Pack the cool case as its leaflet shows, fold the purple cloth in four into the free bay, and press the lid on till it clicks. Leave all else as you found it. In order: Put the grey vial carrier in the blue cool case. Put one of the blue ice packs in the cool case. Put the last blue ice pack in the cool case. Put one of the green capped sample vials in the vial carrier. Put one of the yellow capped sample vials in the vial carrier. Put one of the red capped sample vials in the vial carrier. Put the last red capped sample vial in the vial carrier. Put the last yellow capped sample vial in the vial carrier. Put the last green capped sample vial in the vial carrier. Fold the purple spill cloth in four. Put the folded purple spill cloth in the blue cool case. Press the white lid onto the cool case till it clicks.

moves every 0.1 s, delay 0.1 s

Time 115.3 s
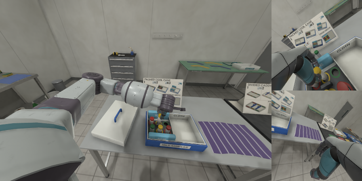C534 R643618237500600500562500578060t522518653i530598655m506598655e620539102 L548639373499600500491500400025t522466653i530421655m506421654e434567370 E539534

L500499500
hold
hold
hold
L498505501498500499500
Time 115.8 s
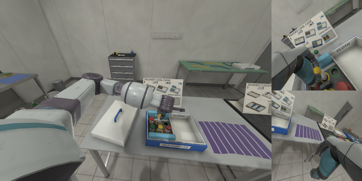C534 R643617237500600500562500578060t522518653i530598655m506598655e619539102 L548640373500600500491500400025t522466653i530421655m506421654e434567370 E539534

L497510501497500498500
L497514501
L499515501
L500517500
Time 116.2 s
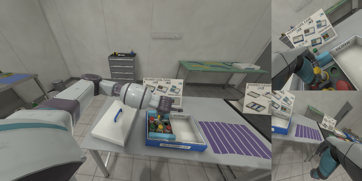C534 R643617237500600500562500578060t522518653i530598655m506598655e620539102 L547643373502600497491498400025t522466653i530421655m506421654e432569369 E539534

L500516500
L500510500
Lt500488498i499508498m500502500
hold
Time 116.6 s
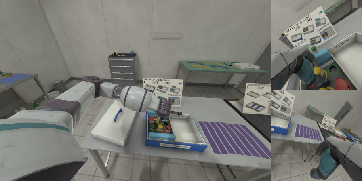C534 R643617237500600500562500578060t522518653i530598655m506598655e619539103 L547649373502600498491498400024t522467653i530421654m506423654e433572369 E539534

L500503501
hold
L500501501500500500500
hold
hold
